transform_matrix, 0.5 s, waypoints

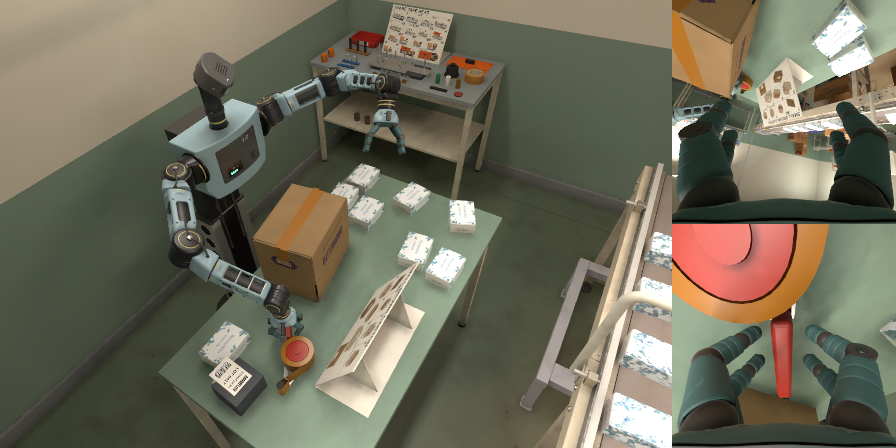R 528 -330 43, -8 9 -99, -76 -64 0, 45, tips 18 -31 131, 19 30 131, -19 30 131, -19 -30 131. L 571 255 428, 28 -60 -75, 79 59 -18, 109, tips 18 63 131, 19 -63 131, -19 -63 131, -19 63 131. Base. Camera 1156 -841 1338, -42 56 -72, 83 55 -6
right matrix: 0.640 -0.764 -0.077 0.528 -0.759 -0.645 0.094 -0.330 -0.121 -0.002 -0.993 0.043; gripper: 0.045; thumb: 0.018 -0.031 0.131; index: 0.019 0.030 0.131; middle: -0.019 0.030 0.131; ring: -0.019 -0.030 0.131
left matrix: -0.550 0.787 0.279 0.571 0.541 0.591 -0.598 0.255 -0.636 -0.178 -0.751 0.428; gripper: 0.109; thumb: 0.018 0.063 0.131; index: 0.019 -0.063 0.131; middle: -0.019 -0.063 0.131; ring: -0.019 0.063 0.131
base: 0.000 0.000 0.000

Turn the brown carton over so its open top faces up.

right matrix: 0.640 -0.765 -0.078 0.527 -0.759 -0.644 0.094 -0.330 -0.122 -0.001 -0.992 0.086; gripper: 0.046; index: 0.019 0.031 0.131; ring: -0.019 -0.031 0.131
left matrix: -0.550 0.787 0.279 0.571 0.541 0.591 -0.599 0.255 -0.636 -0.178 -0.751 0.428; gripper: 0.110; thumb: 0.018 0.062 0.131; middle: -0.019 -0.063 0.132
